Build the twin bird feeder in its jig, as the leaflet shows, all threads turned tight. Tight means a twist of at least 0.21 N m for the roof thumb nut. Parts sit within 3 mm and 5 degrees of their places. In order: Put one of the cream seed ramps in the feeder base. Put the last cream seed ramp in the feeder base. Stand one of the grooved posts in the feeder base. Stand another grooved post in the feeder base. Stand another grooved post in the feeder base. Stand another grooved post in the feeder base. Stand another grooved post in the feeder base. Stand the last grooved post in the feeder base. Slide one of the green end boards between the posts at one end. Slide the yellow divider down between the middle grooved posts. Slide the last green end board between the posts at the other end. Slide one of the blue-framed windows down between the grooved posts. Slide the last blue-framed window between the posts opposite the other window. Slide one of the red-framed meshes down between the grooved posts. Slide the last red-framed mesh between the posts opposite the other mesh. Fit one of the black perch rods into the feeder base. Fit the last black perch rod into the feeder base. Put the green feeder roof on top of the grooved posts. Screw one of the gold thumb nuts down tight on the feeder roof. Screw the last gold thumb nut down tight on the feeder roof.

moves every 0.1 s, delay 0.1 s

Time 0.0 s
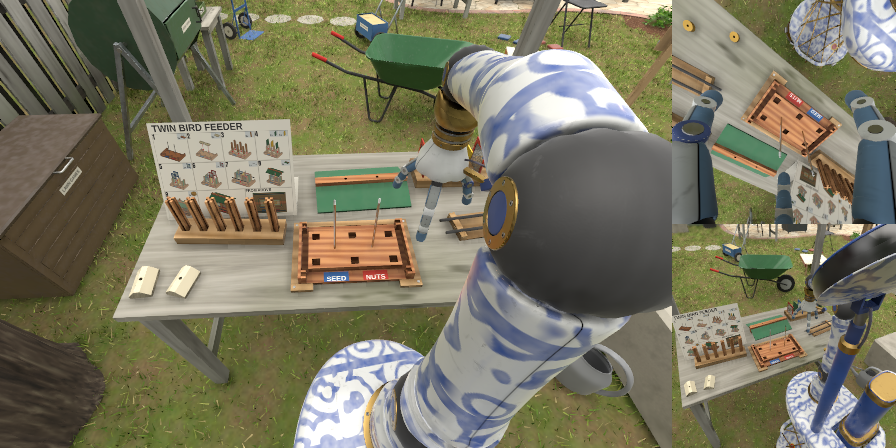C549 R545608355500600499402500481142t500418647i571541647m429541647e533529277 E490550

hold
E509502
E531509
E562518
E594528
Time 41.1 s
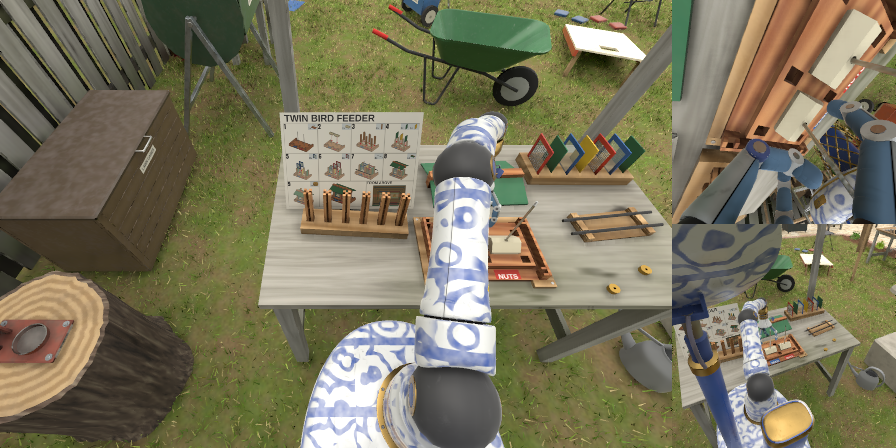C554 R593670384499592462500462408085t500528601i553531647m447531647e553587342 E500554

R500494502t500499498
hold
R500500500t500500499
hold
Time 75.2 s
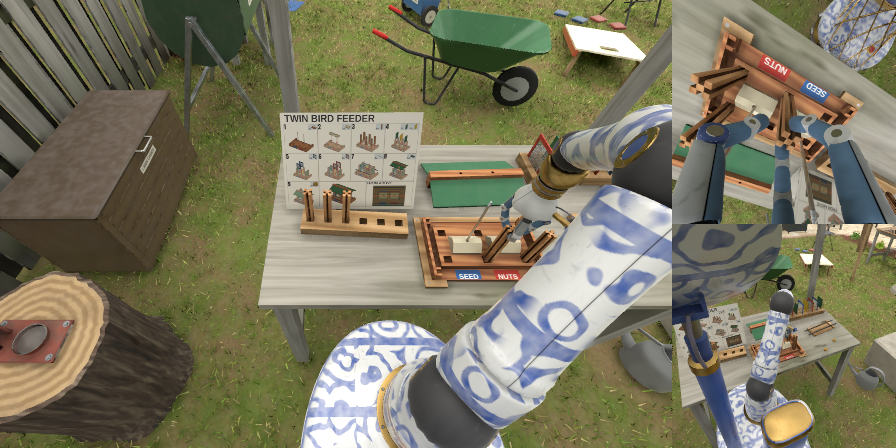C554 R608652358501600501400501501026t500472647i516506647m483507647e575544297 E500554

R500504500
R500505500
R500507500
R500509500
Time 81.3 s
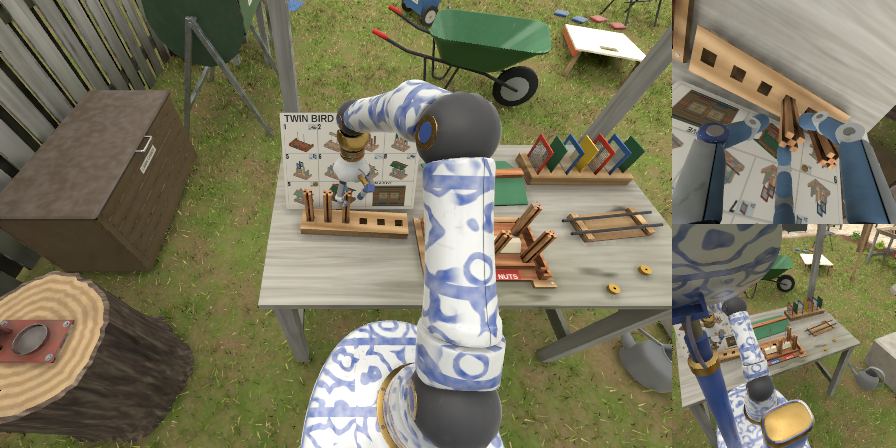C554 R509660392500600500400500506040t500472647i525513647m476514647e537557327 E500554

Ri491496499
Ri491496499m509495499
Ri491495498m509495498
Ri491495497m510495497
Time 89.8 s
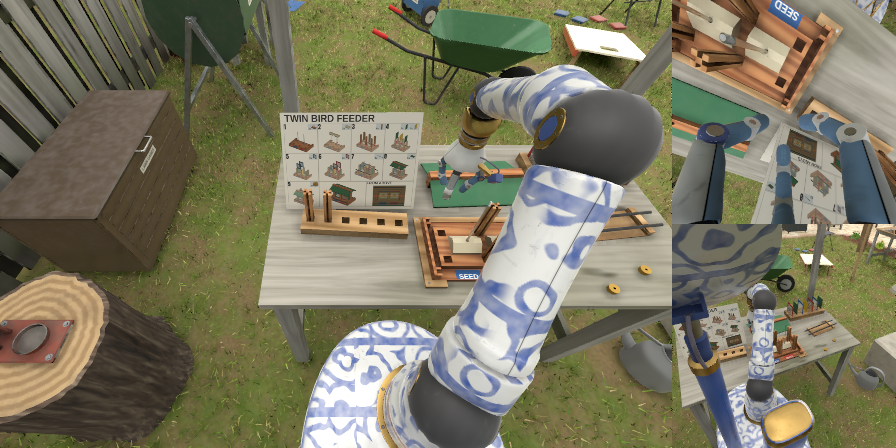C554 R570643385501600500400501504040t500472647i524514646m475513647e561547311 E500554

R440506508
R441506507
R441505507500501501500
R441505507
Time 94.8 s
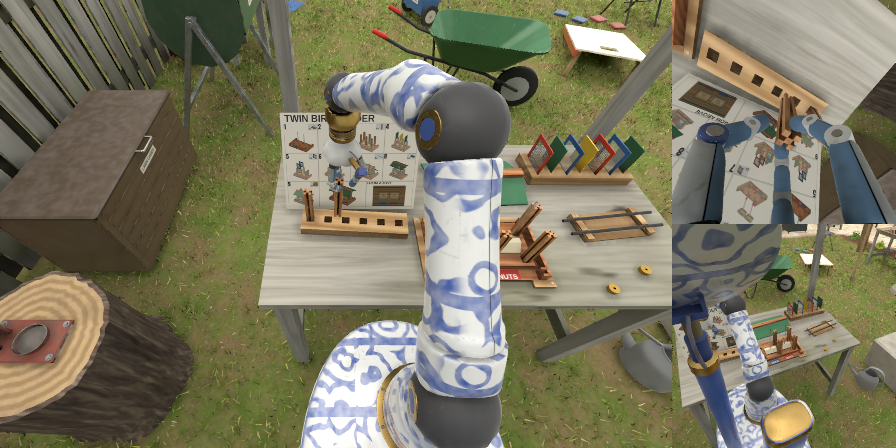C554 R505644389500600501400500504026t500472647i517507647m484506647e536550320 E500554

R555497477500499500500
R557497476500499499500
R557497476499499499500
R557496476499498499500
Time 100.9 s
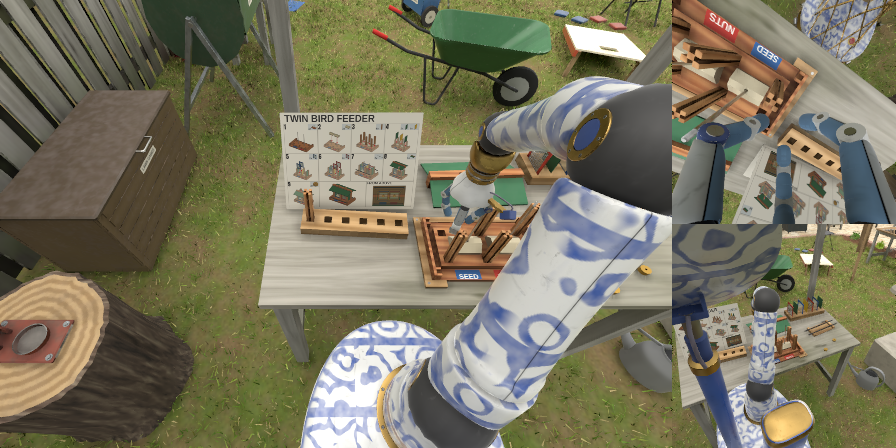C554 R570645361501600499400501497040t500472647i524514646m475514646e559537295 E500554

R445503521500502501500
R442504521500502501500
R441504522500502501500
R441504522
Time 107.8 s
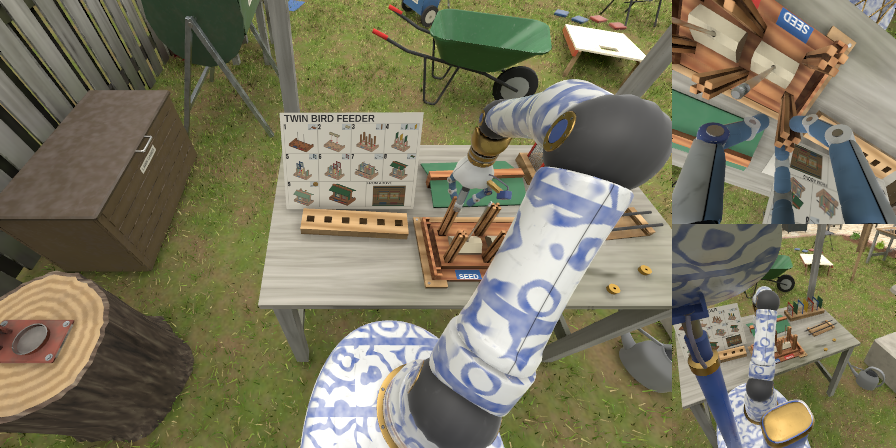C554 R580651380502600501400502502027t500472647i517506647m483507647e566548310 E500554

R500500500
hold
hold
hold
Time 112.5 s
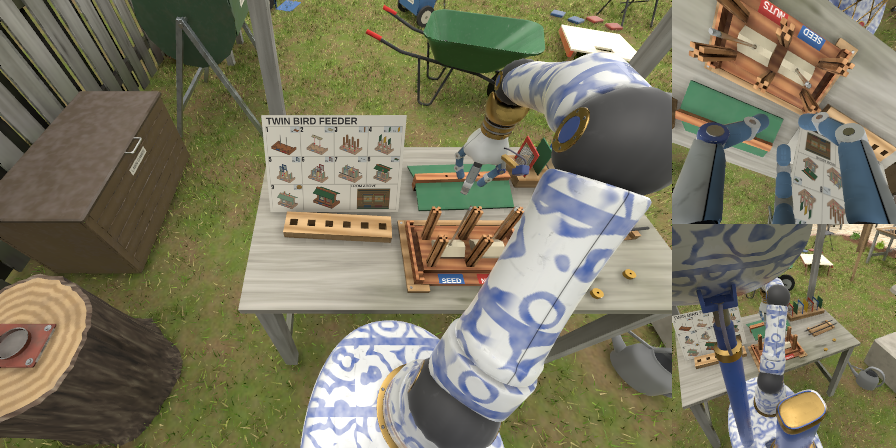C554 R580633380501600501400501503040t500472647i524514647m476513647e561543304 E500554

B511452501
B513448501
B514445500
B514442500
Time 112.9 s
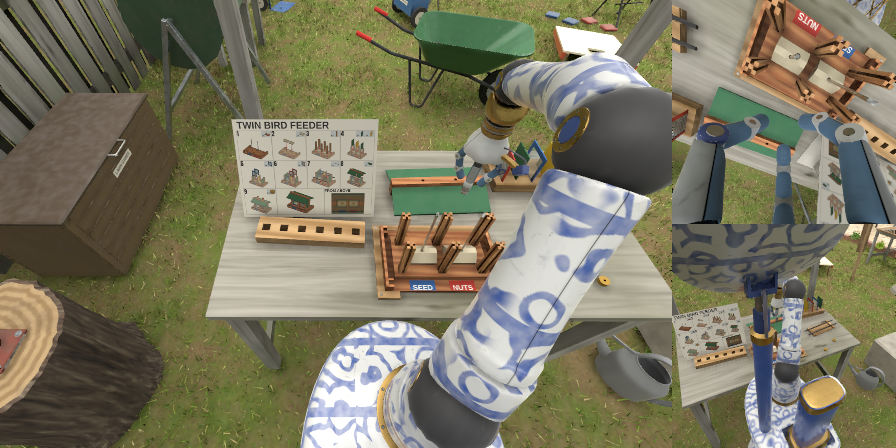C554 R580633380501600501400501503040t500472647i524514647m476513647e560543304 E500554

B515439500
B516436501
B516435501
B516434500
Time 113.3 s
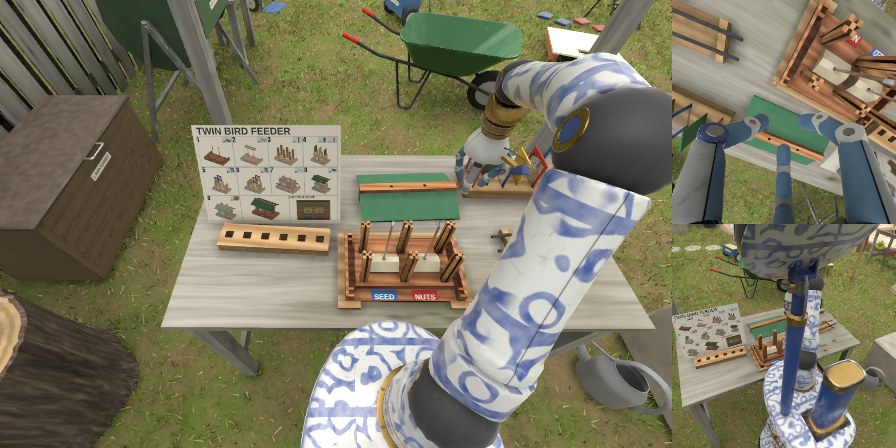C554 R580633380501600501400501503040t500472647i524514647m476513647e559543303 E500554

B516434500
B516434500
B516435500
B515437501
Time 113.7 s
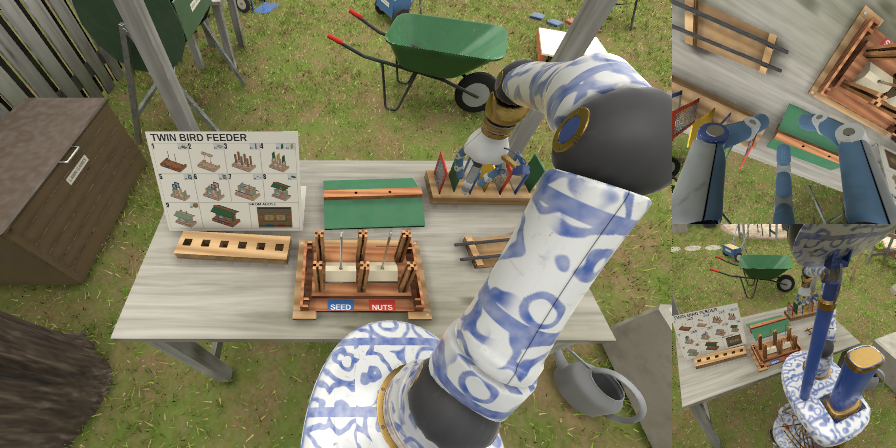C554 R580633380501600501400501503040t500472647i524514647m476513647e559543303 E500554

B515439501
B514442500
B513446500
B512450500
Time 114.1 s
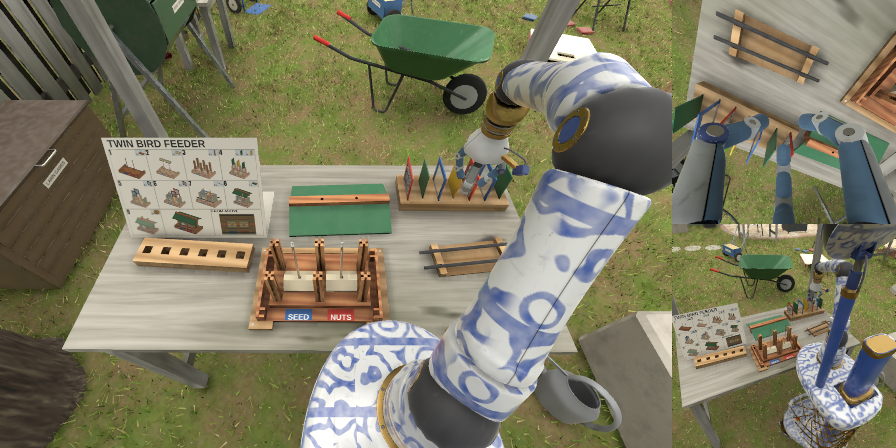C554 R580633380501600501400501503040t500472647i524514647m476513647e560543304 E500554

B512454500
B511458500
B509463501
B507469501
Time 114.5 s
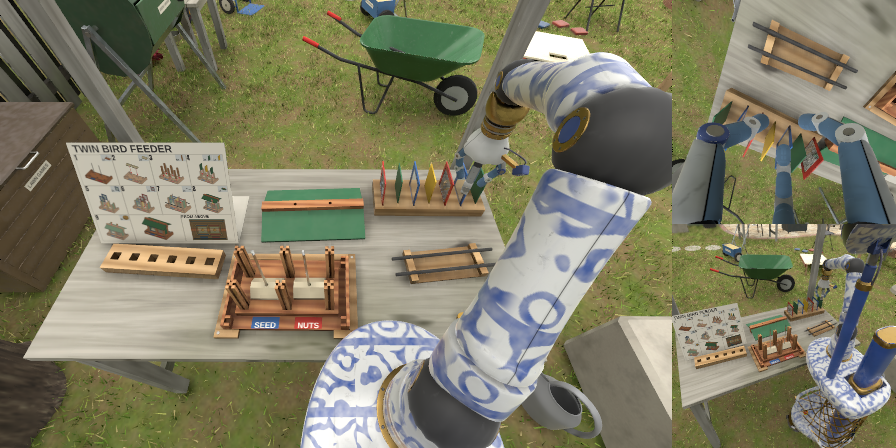C554 R580633380501600501400501503040t500472647i524514647m476513647e561543304 E500554

B506475500
B505481500
B503488500
B501494500
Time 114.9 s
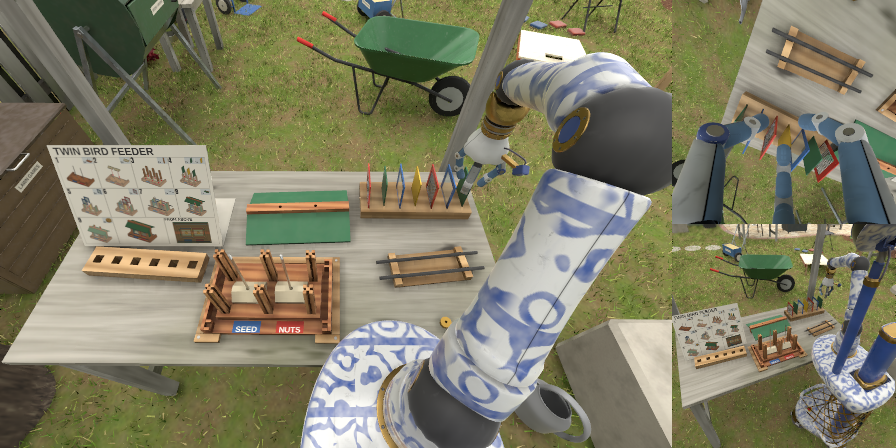C554 R580633380501600501400501503040t500472647i524514647m476513647e562543304 E500554

hold
hold
hold
hold
R498501502500504500500t500504500i496498500m504498500
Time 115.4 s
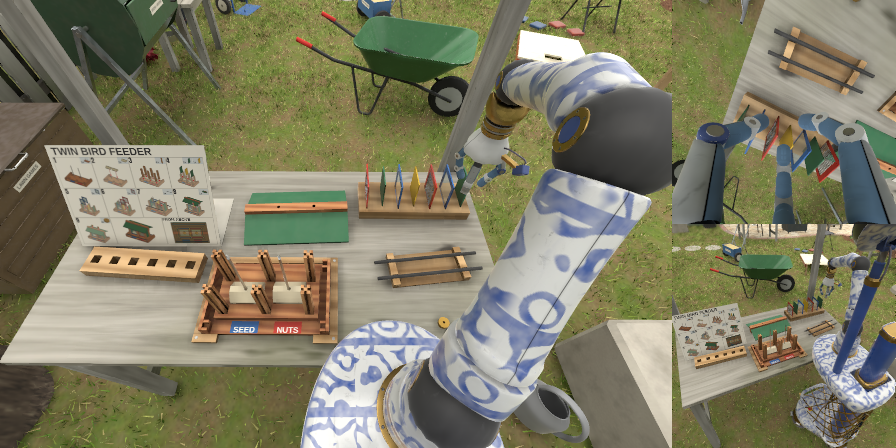C554 R580633380501600501400501503040t500472647i524514647m476513647e563543304 E500554

R495502504500510500500t500505500i495497500m505498500
R491504507500518500500t500505500i495497500m505498500
R488506511500526501500t500505500i495497500m505497500
R484508515501533501500t500505500i496497500m505497500
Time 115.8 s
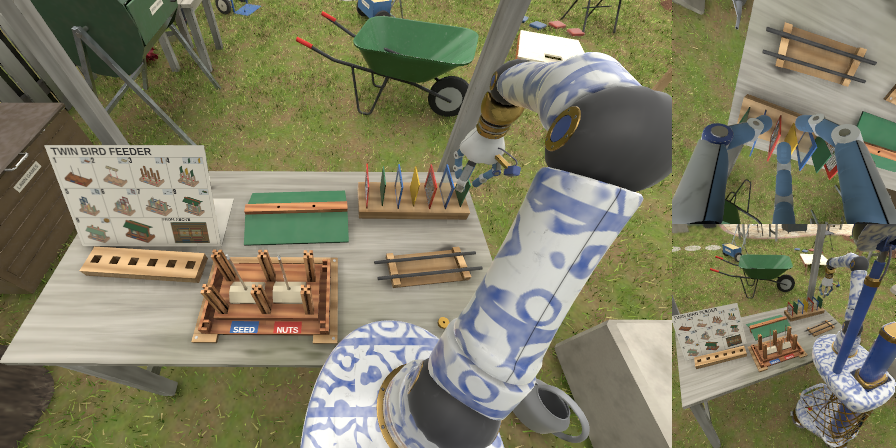C554 R578634382501600501402501519031t500476647i520512647m480512647e561544306 E500554

R481510516501538500500t500504499i495497498m505497498
R480510516500540500500t500510496i487493494m512493494
R480510517500541501500t500501500i499500500m501500500
R481511517501541501500
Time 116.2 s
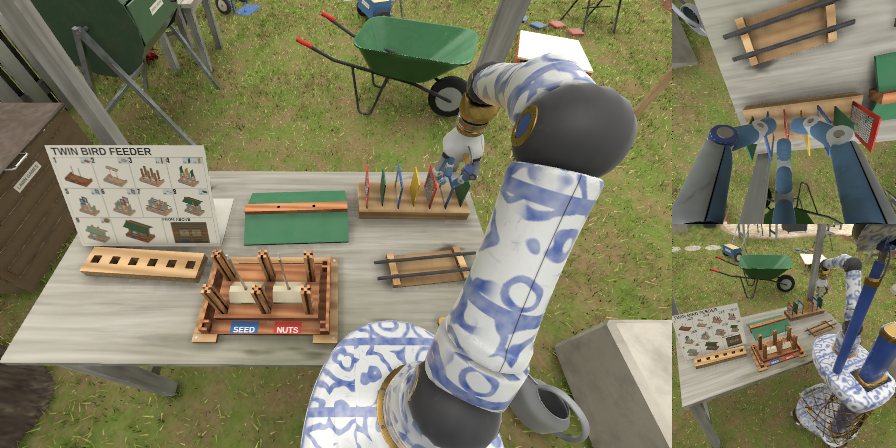C554 R570638389501600500427500568016t500483646i513508645m486508645e557547313 E500554

R481510517501541501500m495503503
R480510517501541501500
R480510517500541500500
R480510517500541500500
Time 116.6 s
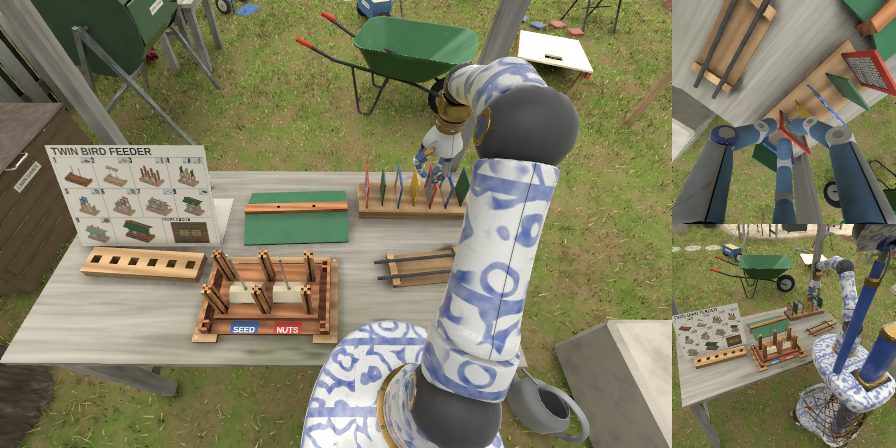C554 R561643396500600500482500598019t500482646i515509647m485509647e550552320 E500554

R480510517501541501500
R481510517501541501500
R481510517501541500500
R480510517500541500500
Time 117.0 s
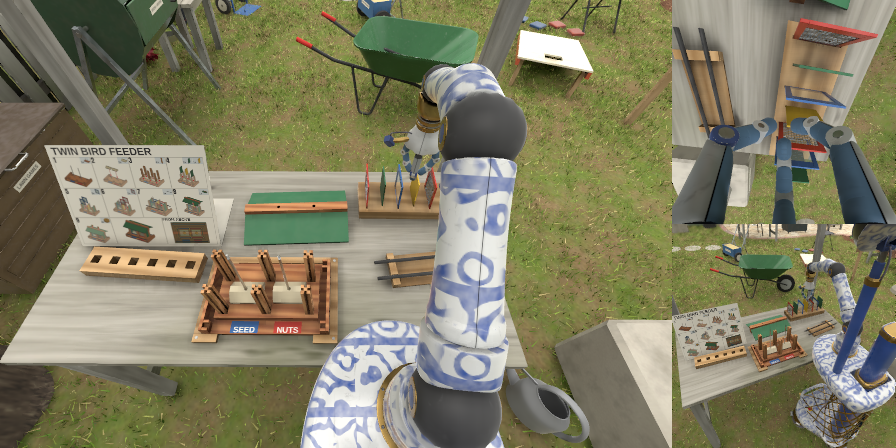C554 R553647404500600500543500590020t500482647i515509647m485509647e543558328 E500554

R480510517500541500500
R481510517501540500500
R481510516501539500500
R483509514501536501500
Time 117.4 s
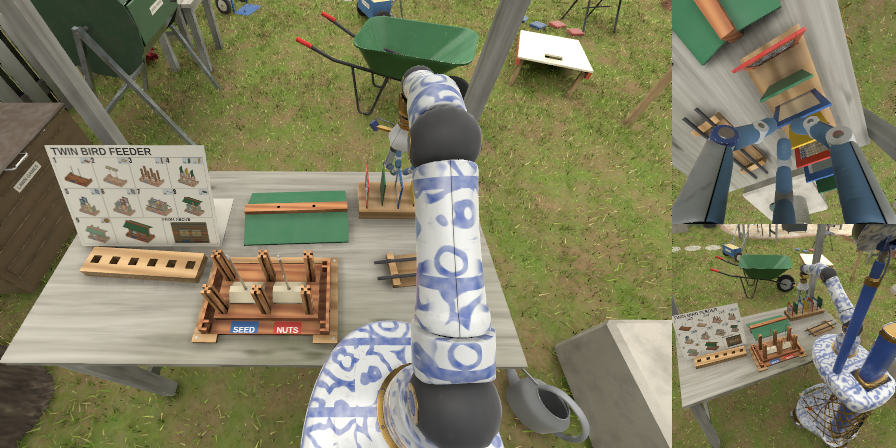C554 R544652411500600499588500547020t500482647i515509647m485509647e535567334 E500554

R486508512501530501500
R490505508501521500500
R494503505500512500500
R497501503500505500500
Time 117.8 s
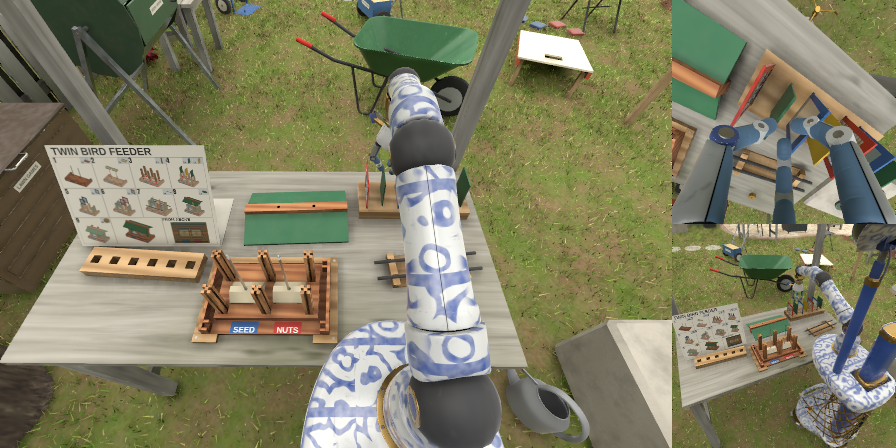C554 R538656417500600500600500504020t500482647i515509647m485509647e531574338 E500554

R500500501
hold
hold
hold
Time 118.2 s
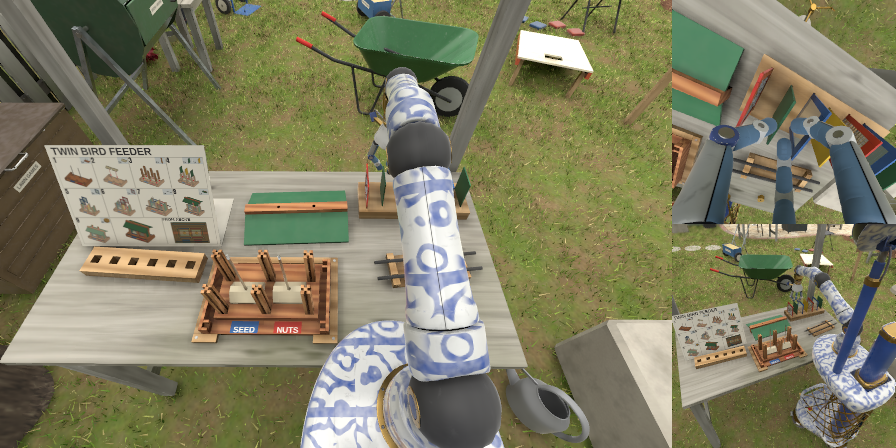C554 R537656417500600500600500499020t500482647i515509647m485509647e531575338 E500554

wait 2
R500503497
R500507495
R500512495
R501517497
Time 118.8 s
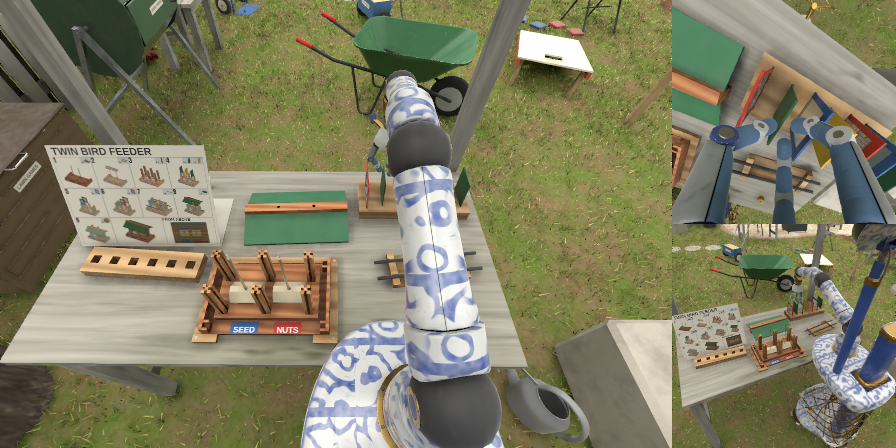C554 R537657416500600500600500499020t500482647i515509647m485509647e530574338 E500554

R501515499
R500511500
hold
R500501500
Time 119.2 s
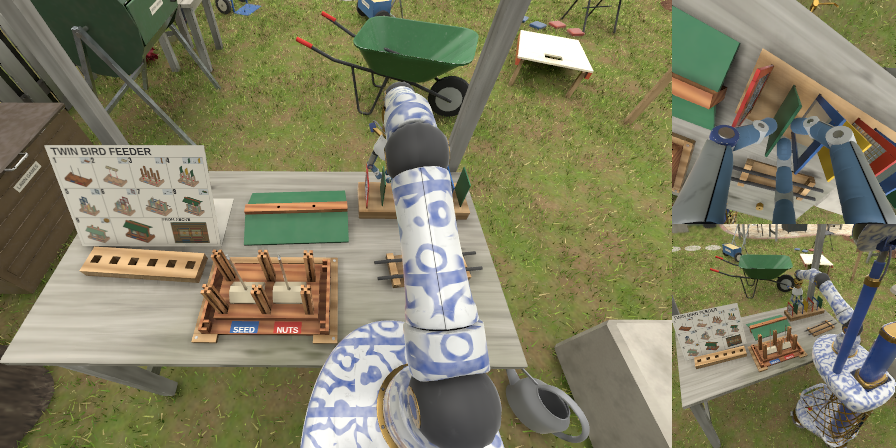C554 R537664416500600500600500499020t500482647i515509647m485509647e530576339 E500554

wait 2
Rt500505500i496497500m504497500
hold
Rt500505500i495497500m505497500
Rt500505500i495497500m505497500
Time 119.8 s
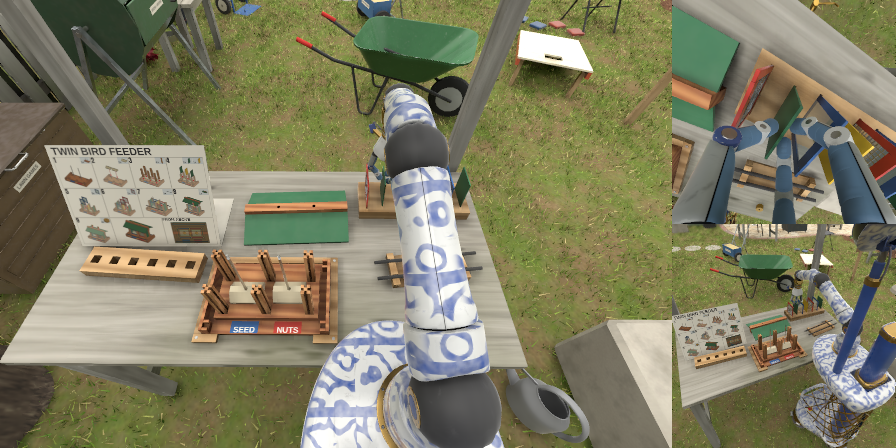C554 R537664416500600500600500499014t500485647i513507647m487507647e530576339 E500554

Rt500505500i495497500m505497500
Rt500500499i495497500m505497500
Rt500499499i494496499m506496499
Rt500506497i494496496m506496496
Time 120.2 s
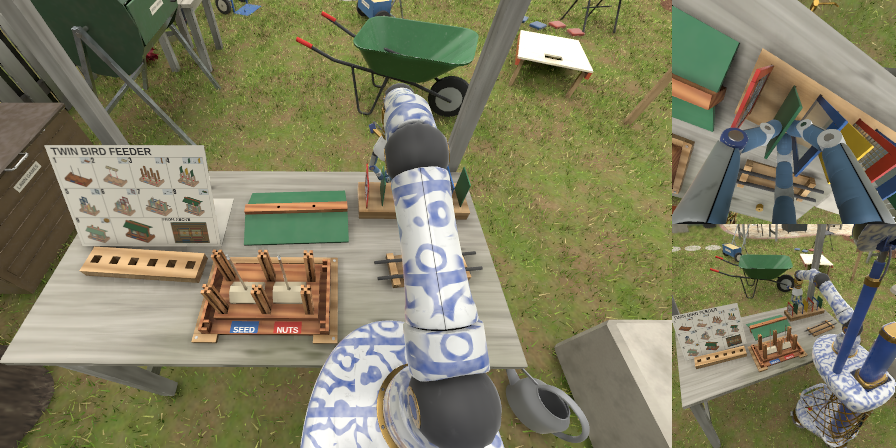C554 R537664416500600500600500499006t500488647i508505648m491505648e530576339 E500554

Rt500514495i488492491m512492491
Rt500519491i481489485m519489485
Rt500519490i480488484m520488484
hold
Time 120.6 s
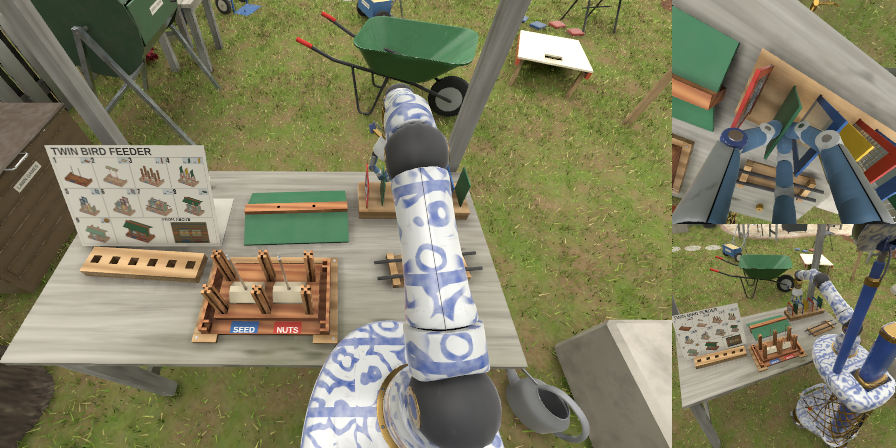C554 R537664416500600500600500499000t500490647i505504646m494504646e530576339 E500554

hold
R500493500
R500485500
R500475499
R499466499
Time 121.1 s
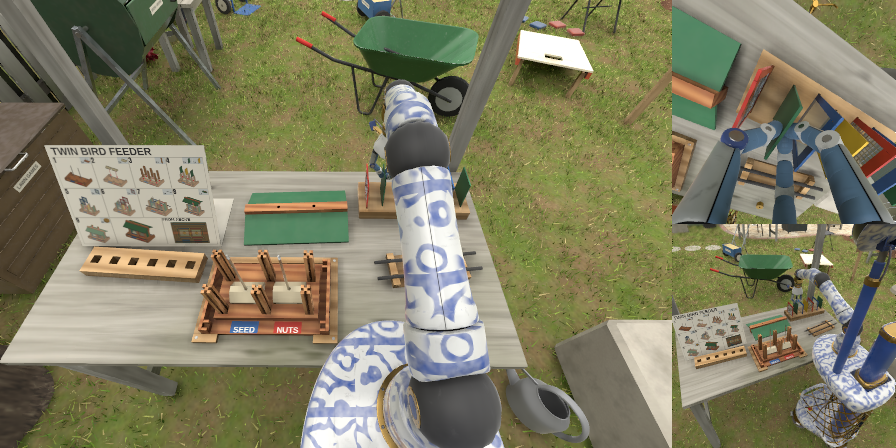C554 R537661416500600500600500499000t500490647i505504646m495504646e530575338 E500554

R496455497
R492447493
R484444487
R475447481
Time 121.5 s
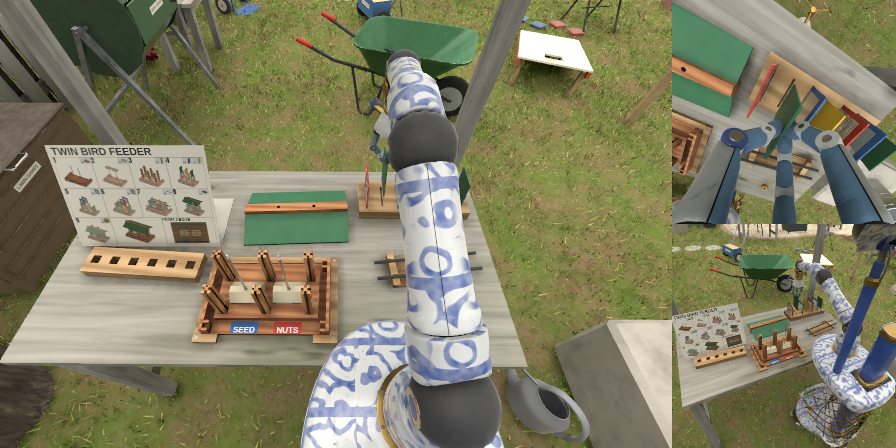C554 R535642414500600500600500499000t500490647i505504646m495504646e530567334 E500554

R466454474
R459462469
R455472465
R452480463
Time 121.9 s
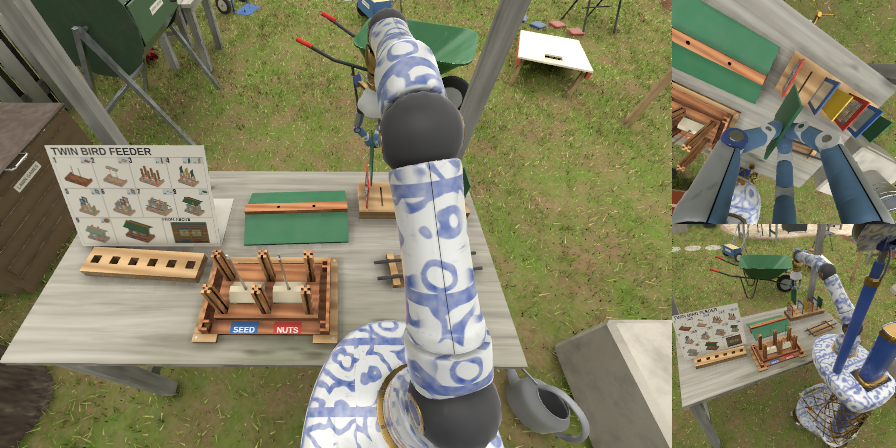C554 R521621403500600501600500499000t500490647i505504646m495504646e523553322 E500554

R450484462
R450486462
R450486462500500501500
R449486462
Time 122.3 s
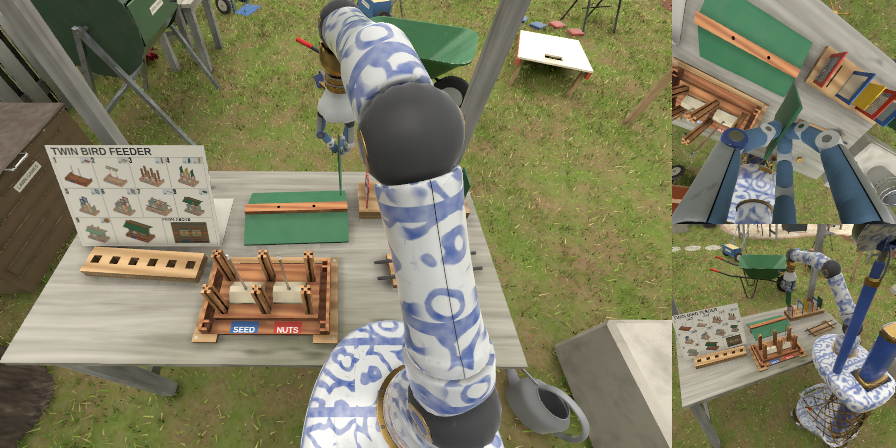C554 R499613387501600501600499499000t500490647i505504646m495504646e517543307 E500554

R450486461
R450487461
R450486462
R450486462
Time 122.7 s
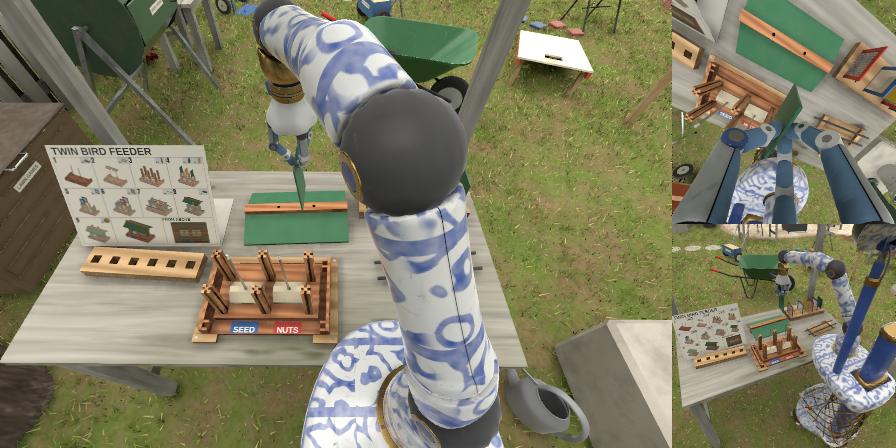C554 R477607369500600501600500499000t500490647i505504646m495504646e512538296 E500554

R450486462
R450487462499500501500
R450488462
R450492462
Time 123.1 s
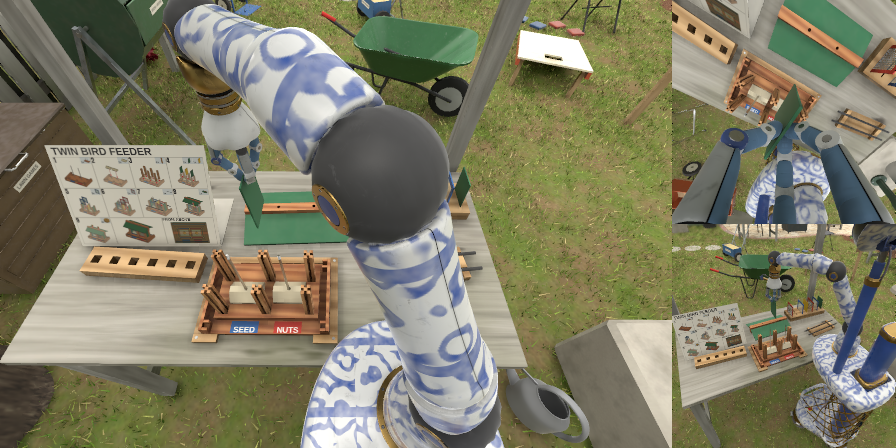C554 R454601352500600501600500499000t500490647i505504646m495504646e507538289 E500554

R452505463
R456521467
R469535477
R482543487
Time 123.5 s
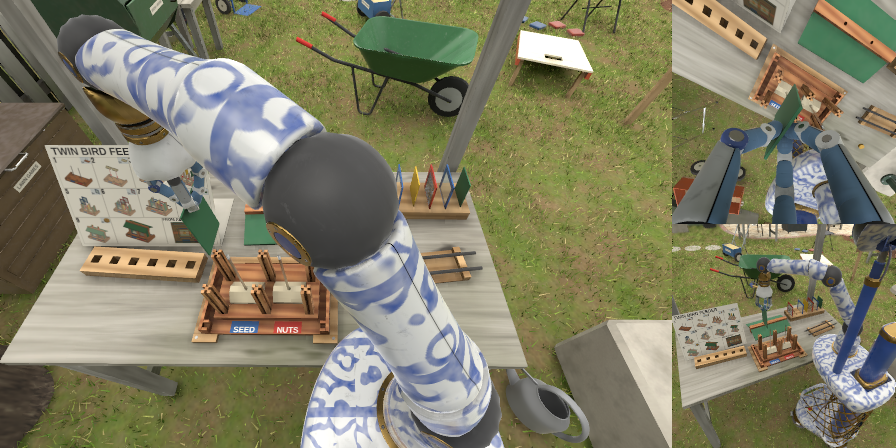C554 R433604336500600501600500499000t500490647i505504646m495504646e498541286 E500554

R493538495
R499527498
R501518500
R501512500
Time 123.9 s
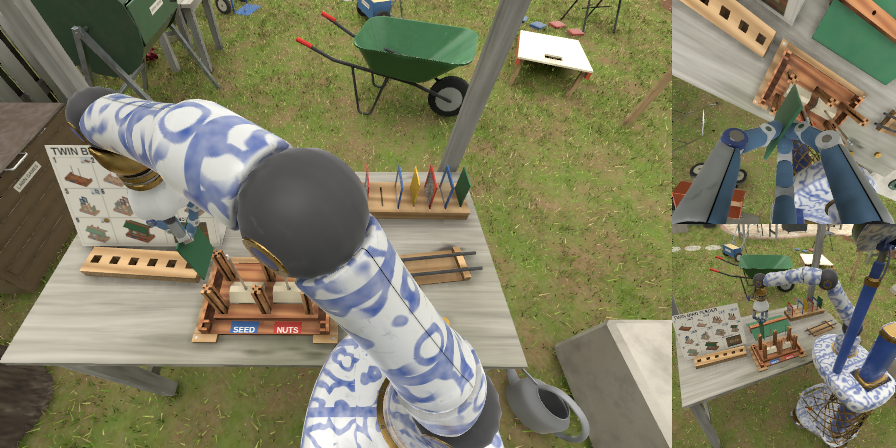C554 R428620332500600500600500499000t500490647i505504646m495504646e494543286 E500554

R500506500
hold
hold
hold
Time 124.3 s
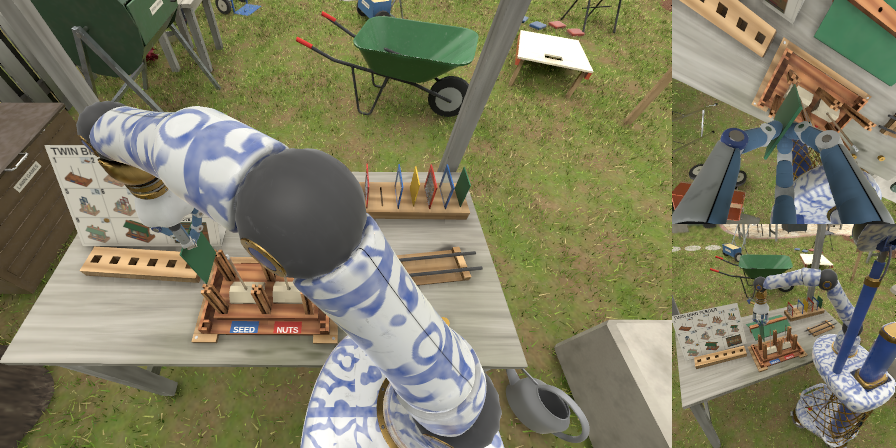C554 R428623332500600500600500499000t500490647i505504646m495504646e494544286 E500554

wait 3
R501501500500500501500
R502502500500499502500
R503502499500499503500
R503502498500500503500
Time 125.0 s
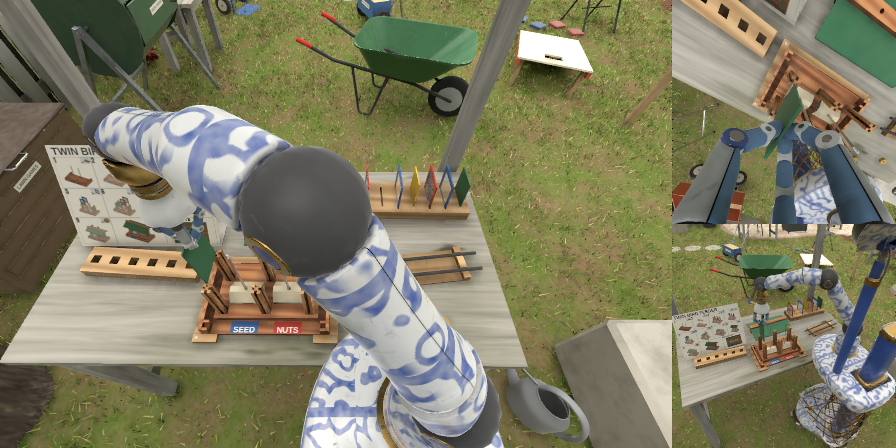C554 R429624332498600500600502500000t500490647i505504646m495504646e495543286 E500554

hold
hold
hold
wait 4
R500502500
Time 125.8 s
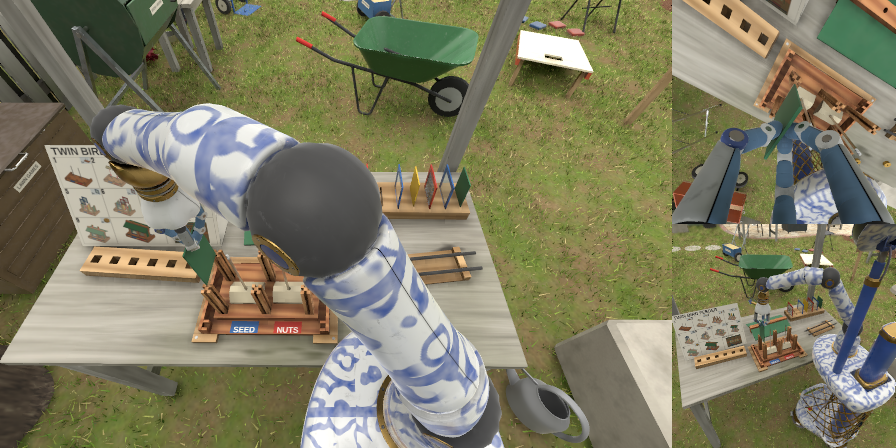C554 R429624332495600500600505500000t500490647i505504646m495504646e496542285 E500554

R500504500
R500504500
R500504500
R500504500
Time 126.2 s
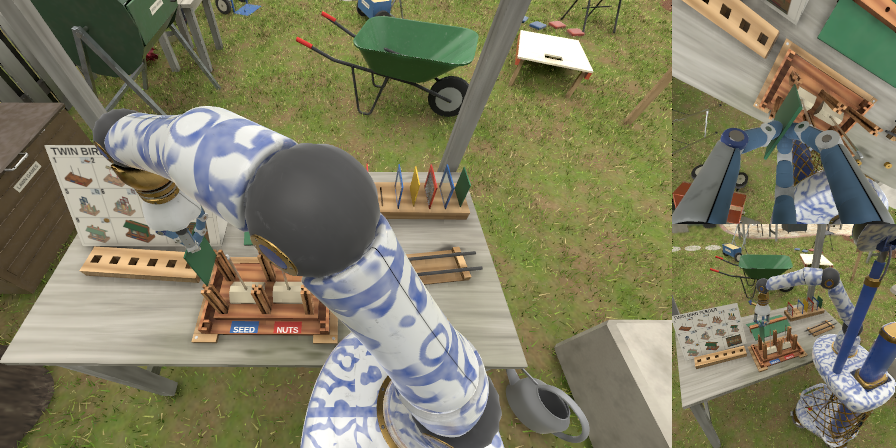C554 R429626332495600500600505500000t500490647i505504646m495504646e496542286 E500554

R500503500
hold
R501500500
hold
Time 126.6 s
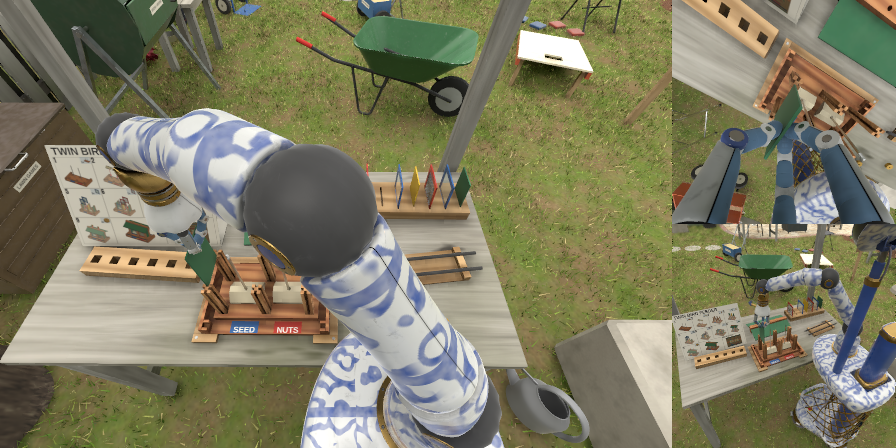C554 R429627332496600500600504500000t500490647i505504646m495504646e496542286 E500554

hold
hold
R500507500
R500516500
R500527500
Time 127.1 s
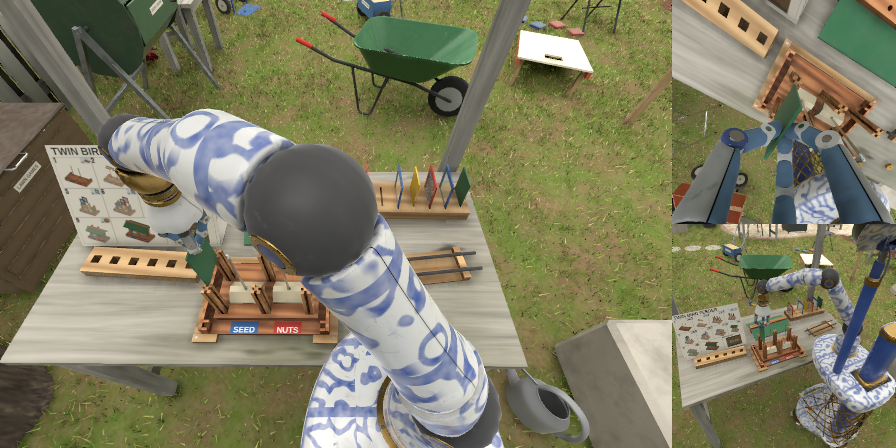C554 R429628332495600500600505500000t500490647i505504646m495504646e495543286 E500554

R500538500
R500543500
R500542500
R501534500500500501500
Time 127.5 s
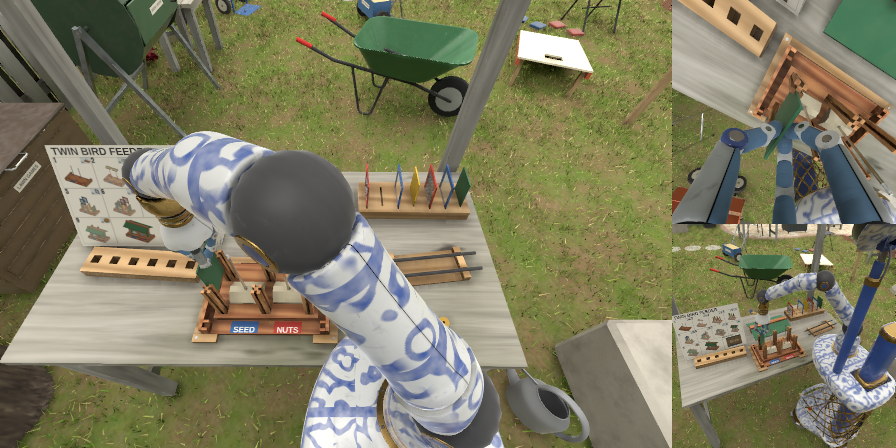C554 R429644332496600500600504500000t500490647i505504646m495504646e491546288 E500554

R501525500
R501517500
R500511500
R500506500
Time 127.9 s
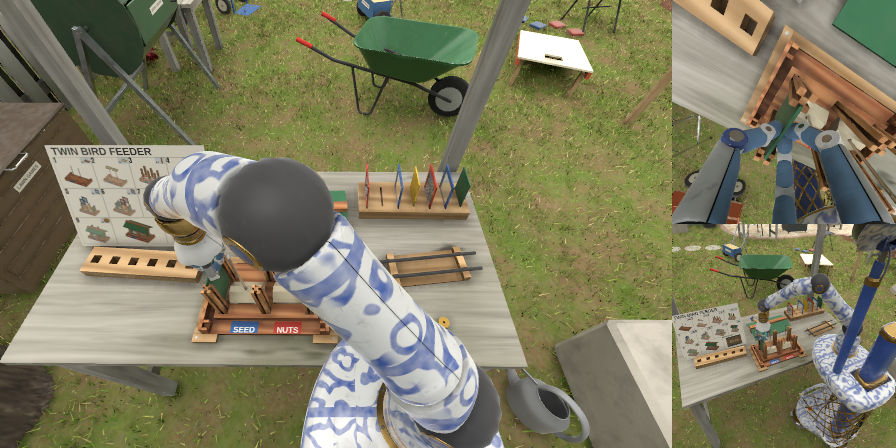C554 R429656332495600500600505500000t500490647i505504646m495504646e488550291 E500554

hold
hold
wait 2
Rt500509495i490493493m510493493
Rt500501500i499500500m501500500
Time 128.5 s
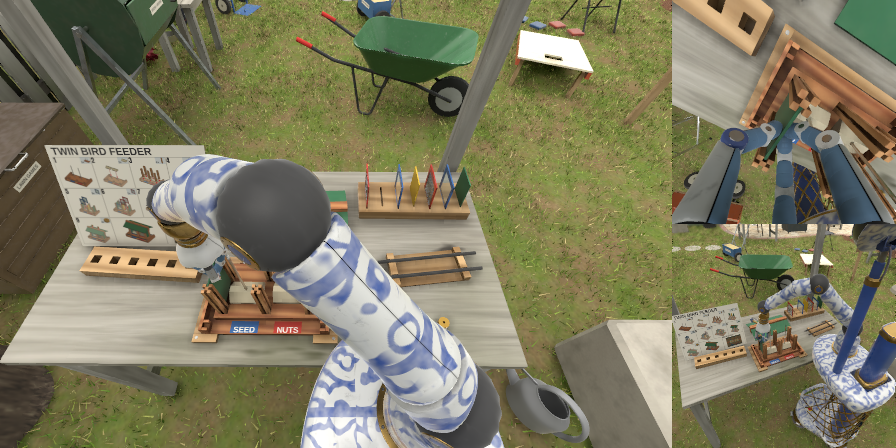C554 R429658332495600500600505500000t500490647i505504646m495504646e487551291 E500554

Rt500499500i501500500m499500500
Rt500499500i501501500m499501500
Rt500498499i502500499m498500499
Rt500498499i502501499m498501499
Rt500496499i505502500m495502500
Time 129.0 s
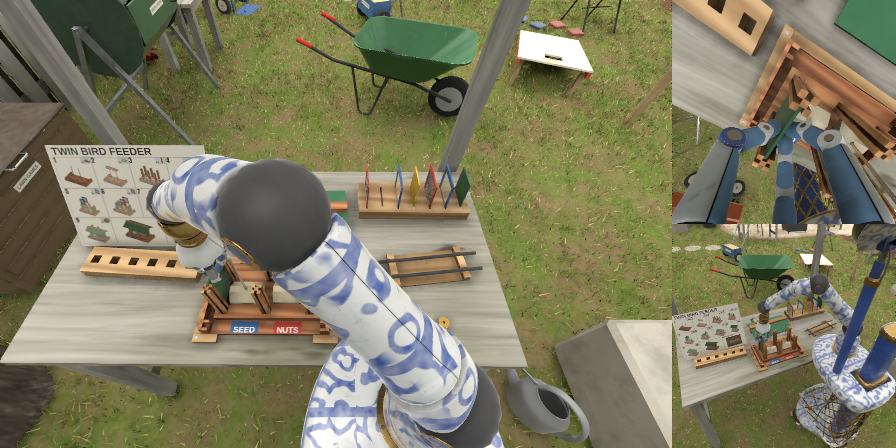C554 R429658332495600500600505500005t500487647i507506646m492506646e487551291 E500554

hold
Rt500499500i504501501m496501501
hold
hold
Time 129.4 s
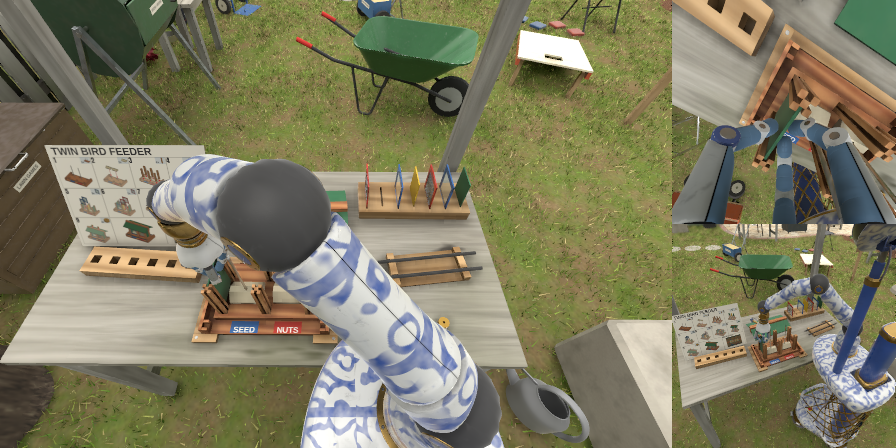C554 R429658332495600500600505500014t500484646i512508646m488508646e487551291 E500554

Ri501500500
hold
hold
R500494500t500498500i503502500m497502500
R500485500
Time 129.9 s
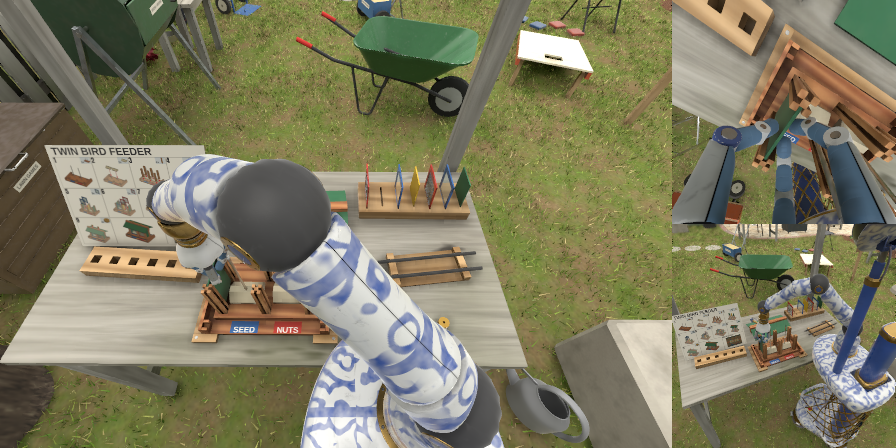C554 R429658332495600500600505500014t500484646i513507647m487507647e487551291 E500554

R501473500t500498500i502501500
R501462500
R502454501
R505452503
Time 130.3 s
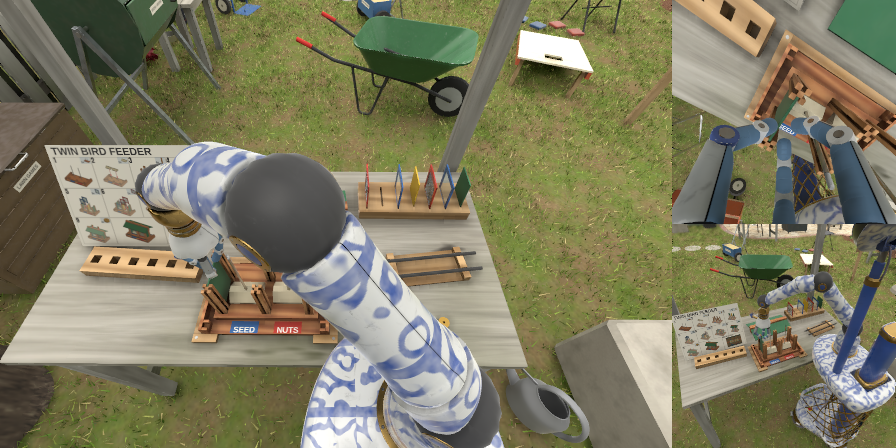C554 R429646332495600500600505500020t500482646i515509647m485509647e491547288 E500554

R516461510
R529475518
R538492525
R544504529500500501500
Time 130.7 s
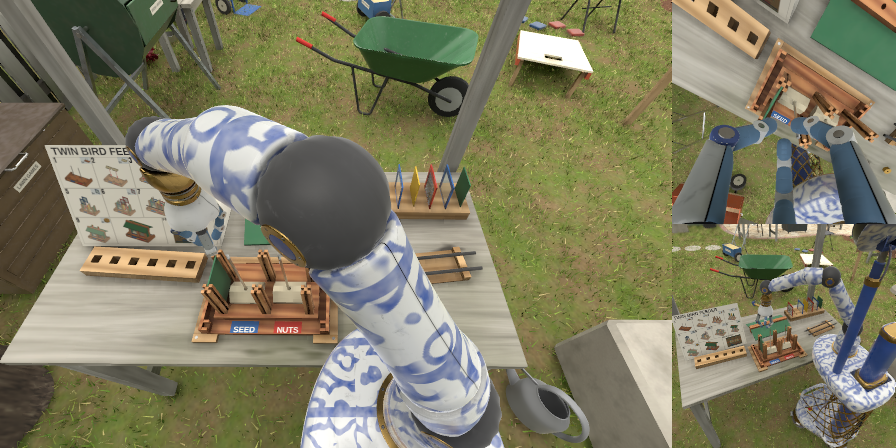C554 R436630336495600500600505500020t500482646i515509647m484509647e499541287 E500554

R549510531
R552511532
R552511533500500500500
R551511533
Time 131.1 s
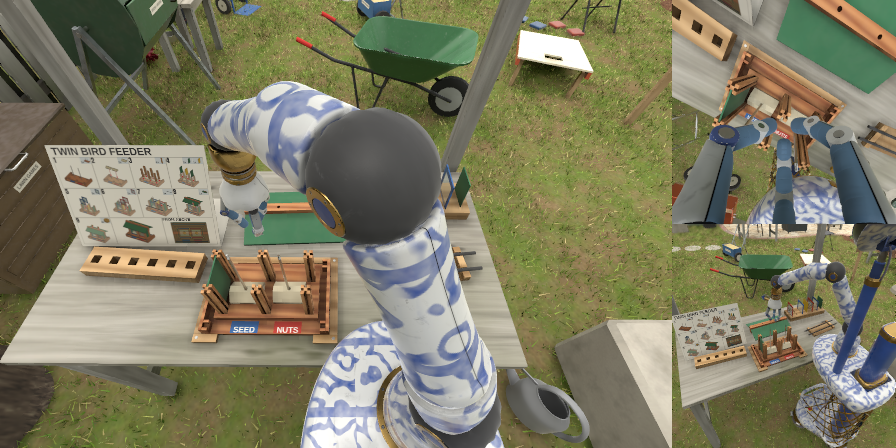C554 R457633350493600500600507500020t500482646i515509647m484509647e507538291 E500554

R552511533
R552511533500500501500
R552511533
R552511533
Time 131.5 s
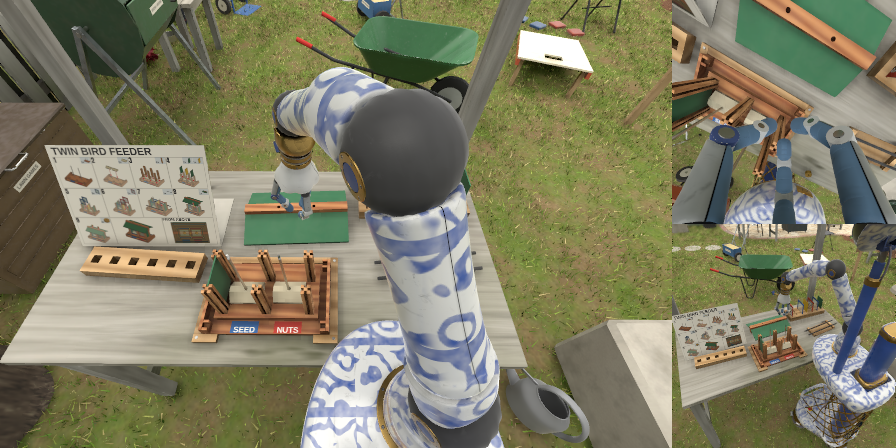C554 R480638365492600500600508500020t500482646i515509647m484509647e514539298 E500554

R552511533501501500500
R552511533
R552511533
R551511532500500501500
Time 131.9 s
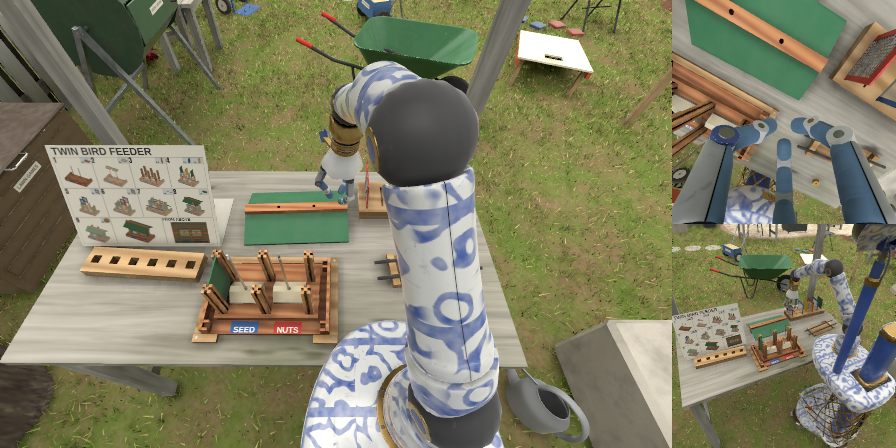C554 R504643380491600500600509499020t500482646i515509647m484509647e520543308 E500554

R552511533
R552511533
R552512533501500500500
R552511532
